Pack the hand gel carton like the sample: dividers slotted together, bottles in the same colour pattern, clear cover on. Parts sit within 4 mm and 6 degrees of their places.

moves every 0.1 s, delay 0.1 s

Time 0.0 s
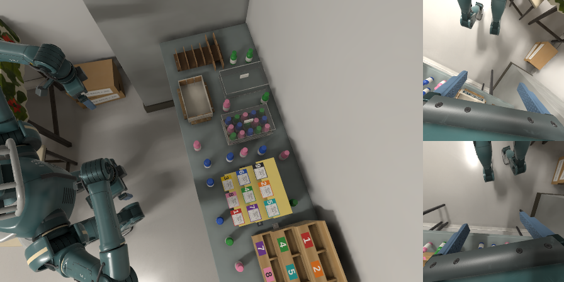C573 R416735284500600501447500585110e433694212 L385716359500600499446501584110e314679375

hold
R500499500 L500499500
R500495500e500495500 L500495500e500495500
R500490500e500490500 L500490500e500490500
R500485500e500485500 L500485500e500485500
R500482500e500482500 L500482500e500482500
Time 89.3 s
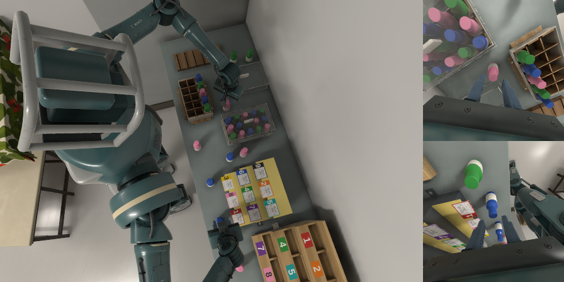C573 R503768251489590543403501474037e467674183 L510769377500600500413500550037e457684419

hold
hold
L500505500
L501510500
L501515500
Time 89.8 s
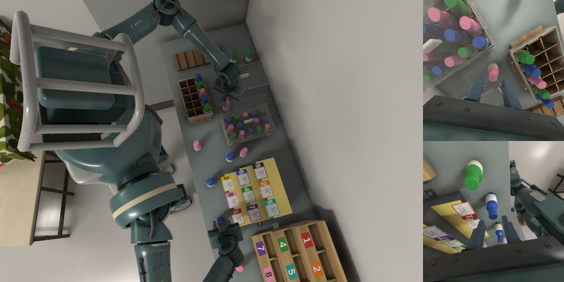C573 R503768251489590542403501474037e467674183 L510770377500600500413500550037e457685419

L501516500
L500515500
L500511500500500499463
L500506500
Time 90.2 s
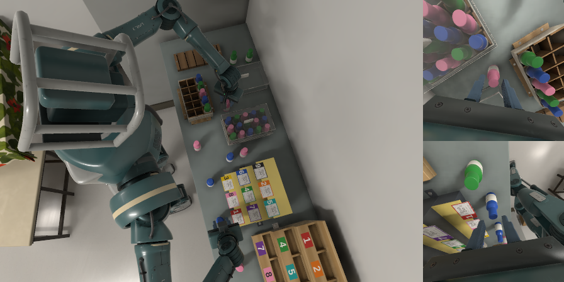C573 R503768251489590542403501474037e467674183 L511776377500600500413500550037e457688418

hold
hold
L500500500
hold
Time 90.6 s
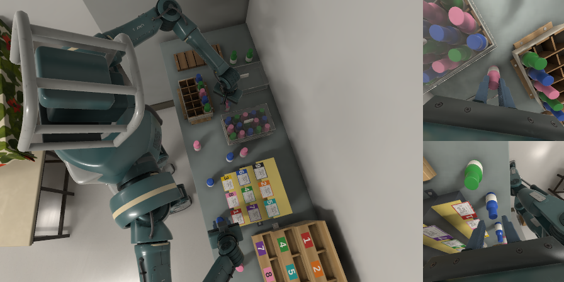C573 R503768251489590542403501474037e467674183 L511777377501600500413500550020e457689418

L500499500
L500494500
L500487500
L500474500
L500462500
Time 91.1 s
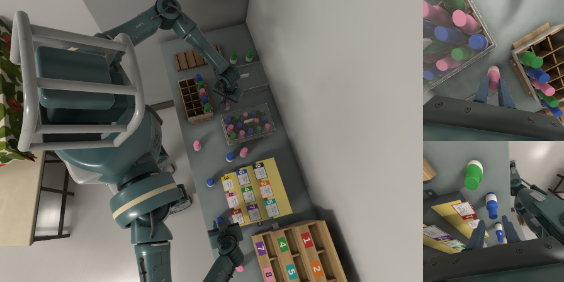C573 R503768251489590542403501474037e467674183 L510774377501600500413500550020e457688418

L500452500
L499449501
L493457505
L485469511
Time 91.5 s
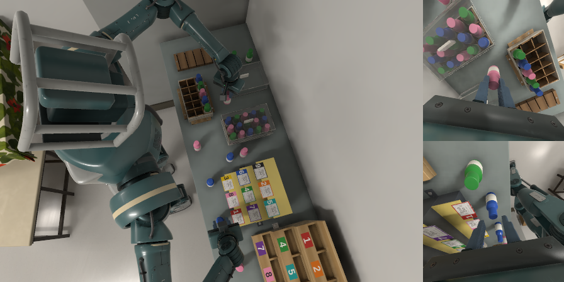C573 R503768251489590542403501474037e467674183 L510754377501600500413501550020e455679422

L472484519500500501500
L462494527
L455499533e453494526
L452500535e448493524
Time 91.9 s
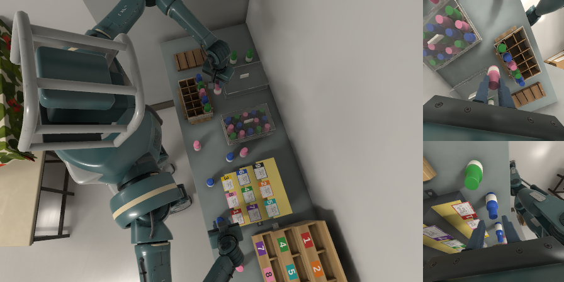C573 R503768251489590542403500474037e467674183 L498748386500600500413500550020e444674429

L451501534
L453502533
L458506529
L466511524
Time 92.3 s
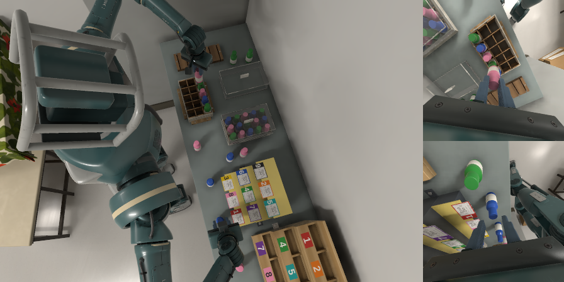C573 R503768251489590542403501474037e468673184 L478749399501600499413501550020e421672439

L480522514
L492529506
L499529501
L500523501
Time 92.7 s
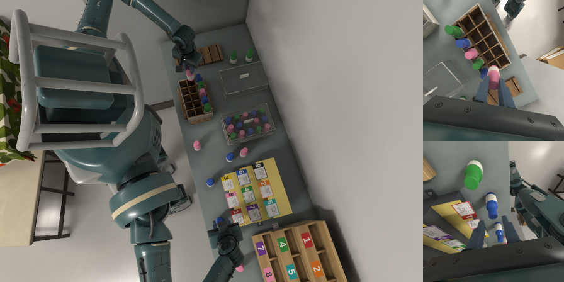C573 R503768251489590542403501474037e468673184 L470758404500600500413500550020e410675440

L500515500
L500508500
L501503500
hold
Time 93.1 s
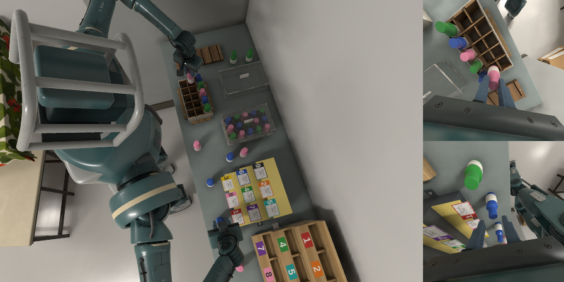C573 R503768251489590542403501474037e468673184 L471764405500600500413500550020e412678440

hold
hold
R500503501 L499503500
R499506502e510497503 L499508500
R499509502e514497503 L499515500e506503499
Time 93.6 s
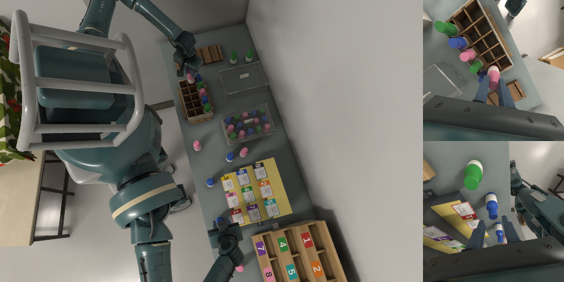C573 R503769251489590542403501474037e468673184 L470765405500600500413500550020e412678440

R499511502e514500503 L500519500
R500514501e518499505 L500521500
R500515500e519500505 L500522500
R500512500e516500505 L500517500
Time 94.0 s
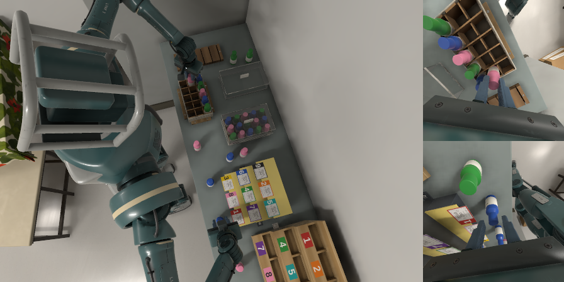C573 R502774252489590542403500474037e474672185 L470773404500600500413500550020e415681439

R500508500500500500463e511500504 L500511500500500500510
R500504500 L500505500500500500505
hold
hold
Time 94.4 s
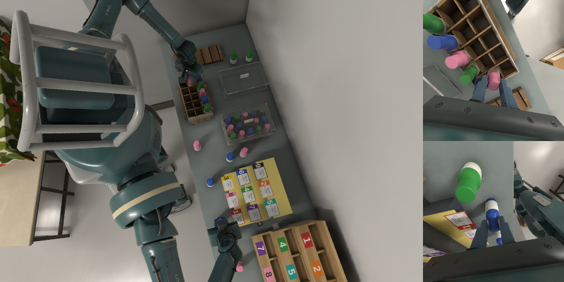C573 R502777252489590542403500474020e479672186 L470777405500600500413500550025e416683439

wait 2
L500499500
R500494500 L500494500
R500486500 L500487500
R500473500 L502476501501500499500
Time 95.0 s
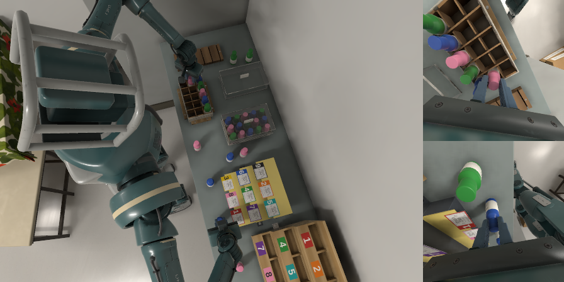C573 R503776252489590542403500474019e479672186 L470776405500600500413500550025e416683439

R500460500 L507469504502500499500
R500449500 L520470511504500498500
R500445502e461492496 L534477518505500497512
R502451509 L546488525507500496500
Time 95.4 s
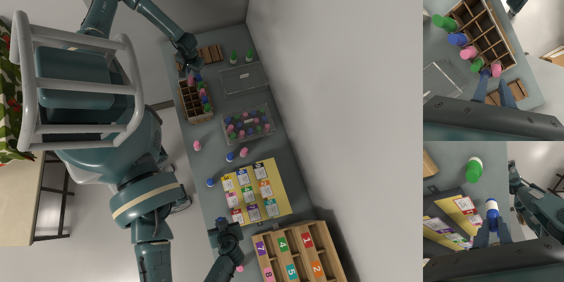C573 R502758251489590542403501474019e463666183 L476764408502600504413500550025e417678439

R505461518 L553495528508500495500
R510475534 L556499530509500495500e536498491
R514487549 L556499530510500495500
R516496557 L556499530510500495500
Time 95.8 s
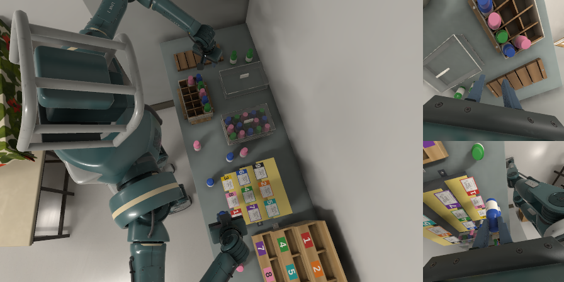C573 R505744261489590542403500474019e470669184 L498762420509598515413500550037e431677435

R516499559 L556500529509500494500
R513500560 L555501530509500494500
R510500560500500500500 L555502530509500494500
R504500560 L552506528509500494500
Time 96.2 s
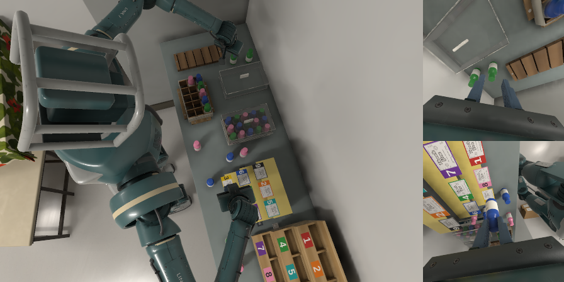C573 R511743283489590542403500474019e492675191 L518761430515595526413500550037e443679430

R499500561e556513547 L547511525508500495500
R492500561 L533516518506500496500
R487499560 L520517511504500497500
R481500558 L508514505
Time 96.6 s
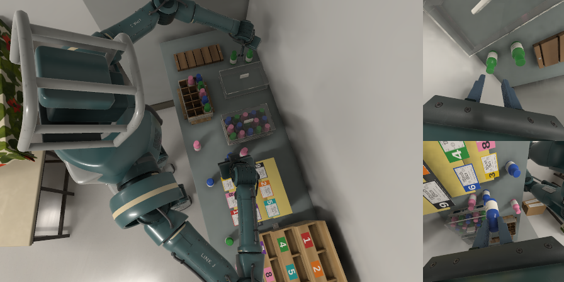C573 R511743308489590542404500474019e516681211 L537765440521591536413500550037e456686419

R478500557 L503509502
R475500556e525509566
R474500555
R474499556
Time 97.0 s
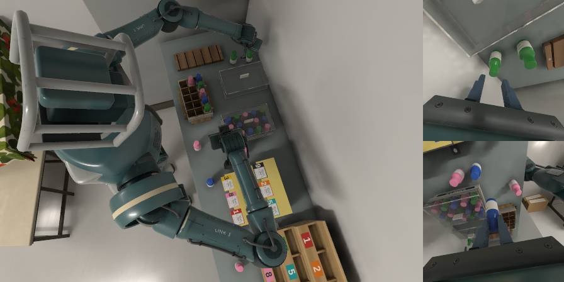C573 R502743332489590542403500474019e530686237 L539769442522590538413500550037e459689416

R474499556
R475500555
R475500555e493505564
R474499556e488502563
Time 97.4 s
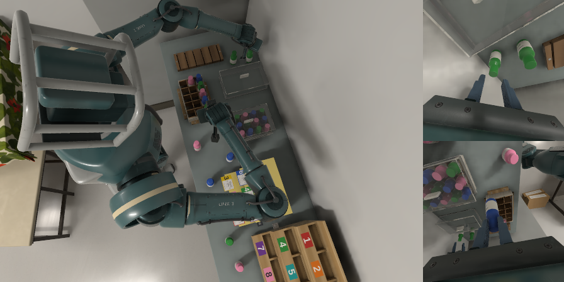C573 R491743359489590542403500474019e531690272 L539769442522590538413500550037e459689416

R474499556e483501561
R475500556e478502558
R476502555e475504552
R478508548e474506544
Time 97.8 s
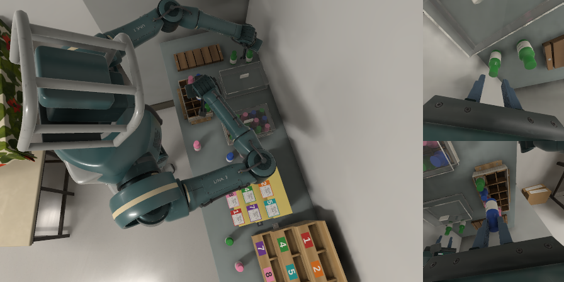C573 R481743379489590542403500474019e526691291 L539769442522590538413500550037e459689416

R482518539e475509534
R490530524
R496538510
R500537502
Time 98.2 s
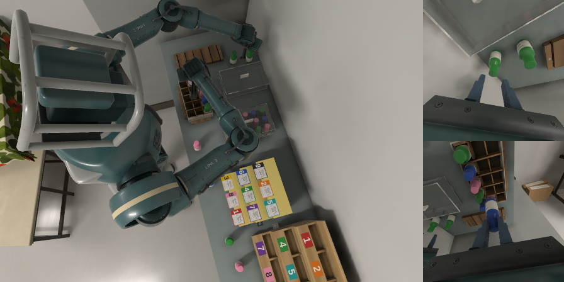C573 R473750396489590542403500474019e515694307 L539769442522590538413500550037e459689416

R501528500
R501517499
R500509499
hold
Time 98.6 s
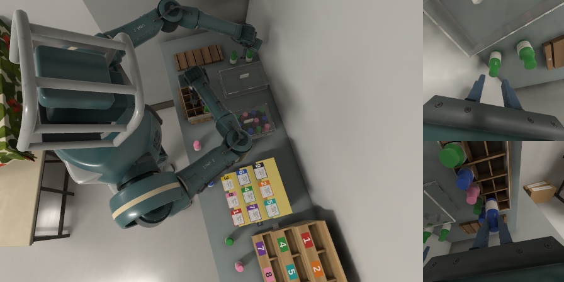C573 R473762396489590542403500474019e513701306 L539769442522590538413500550037e459689416

R501501500
hold
hold
R500504500 L500503499
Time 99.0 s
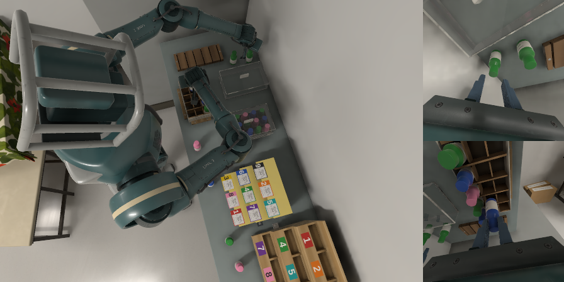C573 R474763396489590542403500474019e512702306 L539769442522590538413500550037e459689416

R500508500 L501506499
R500514500 L501510499
R500518500 L501512500
R500521499 L501514499
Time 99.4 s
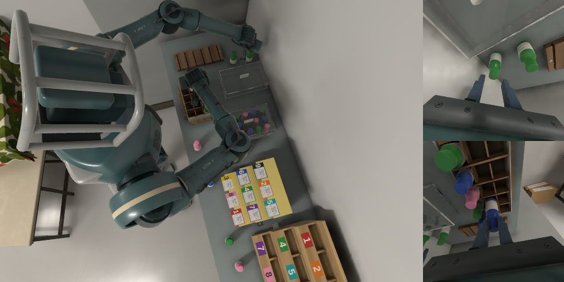C573 R474766396489590542403500474019e512703306 L539771442522590538413500550037e459690415

R500520499 L501515500
R500516500 L500513500
R500510500500499500510 L500509500500500500463
R500505500500499500506 L500504500
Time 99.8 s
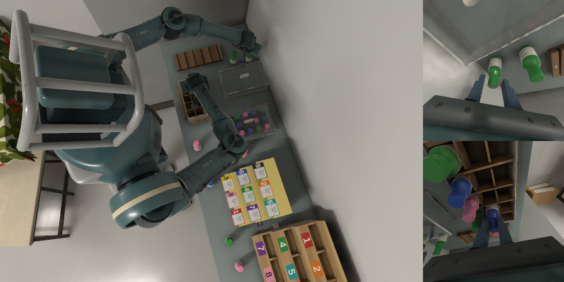C573 R474774396489590542403500474019e509707306 L539777441522590538413500550037e461694412

hold
L500500500
hold
hold
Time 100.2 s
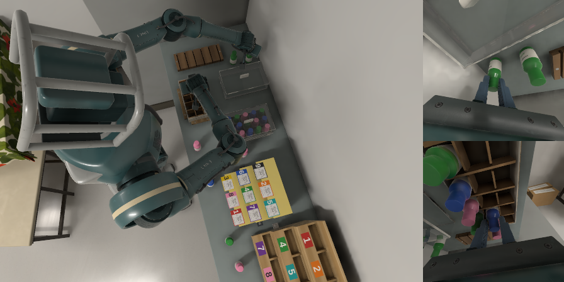C573 R474775396488590542404500473025e509708306 L540778441522590538413500550020e461695412

R500498500e502496502 L500499500
R500493500 L500494500
R500487499 L500486501
R503480490 L500471501
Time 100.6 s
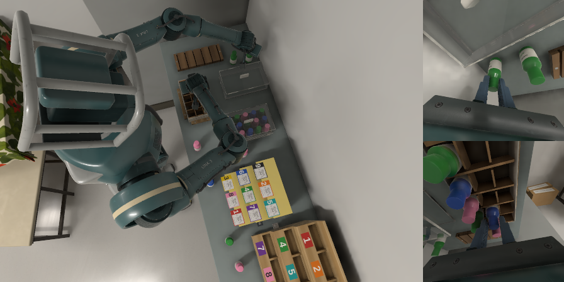C573 R474774396488590542404500473025e510707306 L540777441522590538413500550020e461695412

R506475479499500499512 L500459500
R511480462497501499500 L500447500
R513488448496500499500 L499443499
R515496440496500499500e528490456 L495446497500499500500
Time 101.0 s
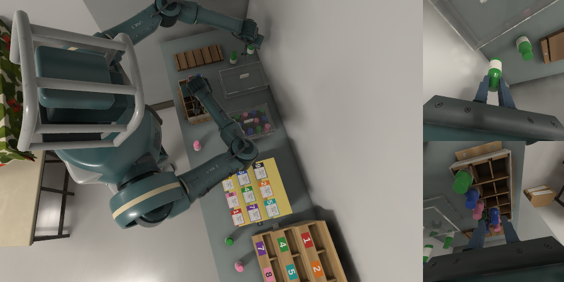C573 R477765385489591540403500474037e517702300 L539759441522590538413500550020e458685418

R516499438496500499500e524490454 L488456493500497500500
R515502439495500499500e520492453 L473471487500492501500
R516502438495500499500e517491450 L459483481500488501500
R515502438495500499500 L449494476500485500500
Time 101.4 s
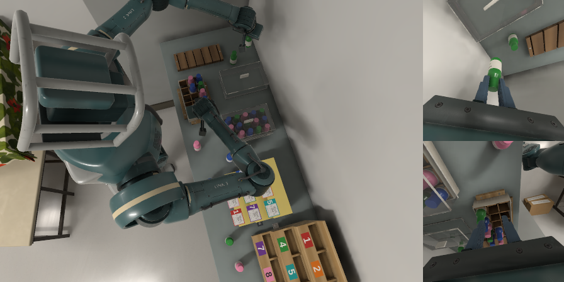C573 R483764360491593535404501474037e527699281 L532743437519590539410500543020e451673425

R516501438495500499500 L445498473500484500500e474487515
R516501438495500499500 L443501472500483501500
R516501438495500499500 L442501472500483501500
R515501439495500499500 L443501472500483500500
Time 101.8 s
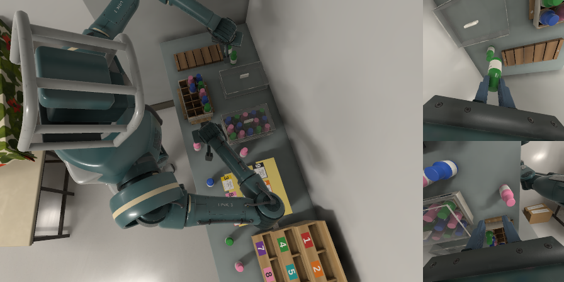C573 R490765334493595529403501474037e531695258 L509741426510590543402500522020e440668431

R515501439495500499500e492483440 L443502472500483500500
R516501439496500499500e486480439 L443502472500483501500
R516501438496500499500 L442502471500483501500
R516501439495500499500 L443502471499483501500
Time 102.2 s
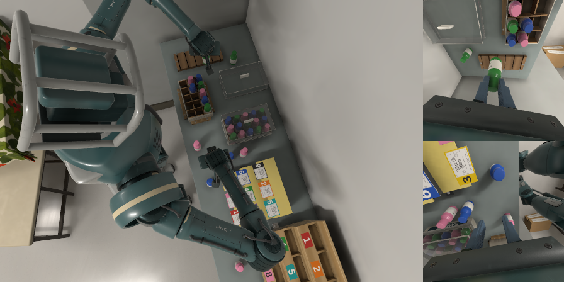C573 R496765309494597524403501474037e528688233 L485741414500590544400501498020e432668435

R515500439495500499500 L445505472499483501500
R515500440495500499500 L454514477500486501500
R516501440496500499500 L467525483500490500500
R517501439496500499500 L481537490500494500500
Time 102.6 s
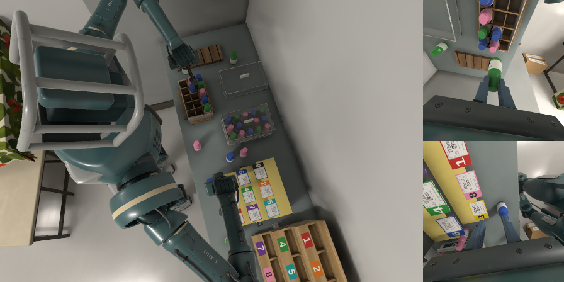C573 R502765283495598518403500474037e513681208 L465745404490590543403500477020e427671437

R517500439495500499500 L493543495e511520496
R516500439495500499500 L499539499
R516501439495500499500 L500529500
R515501439496500498500e451492481 L500517500499500500500
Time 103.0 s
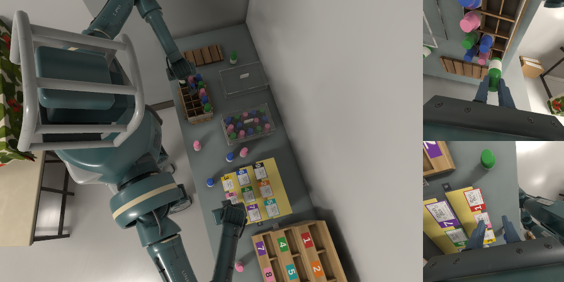C573 R510765254497599511403500474037e484675188 L461762402489590543404500474020e431680435

R516500439496499498500e455495486 L500509499
R516500439496499499500e462496492
R516501440495500499500e472494495 L500501500
R516502441495500499500e477495496
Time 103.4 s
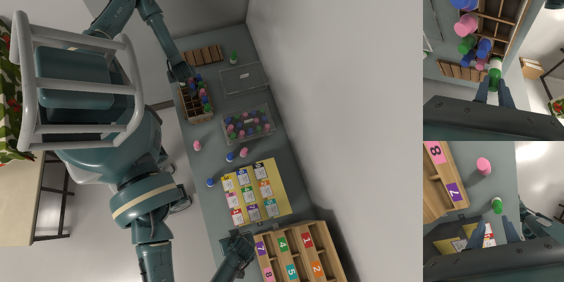C573 R515765232498600506404500474037e470673184 L461764402489590542404500474020e431682435

R515502445496500498500e483496498
R511503457497500499500e490499499
R508505469497500499500
R504506484
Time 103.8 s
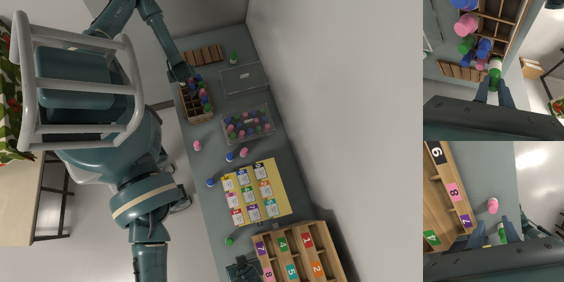C573 R520766212500600501403500474037e463672183 L461764402489590542404500474020e431682435

R501505494
R500503499
hold
hold
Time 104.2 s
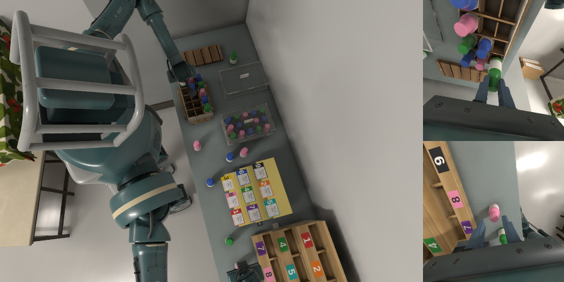C573 R521768209500600500403500474037e463672183 L461764402489590542404500474020e431682435

hold
R500503501 L499503500
R499506501 L499508500
R499509500 L499514500
R499511499 L500518500
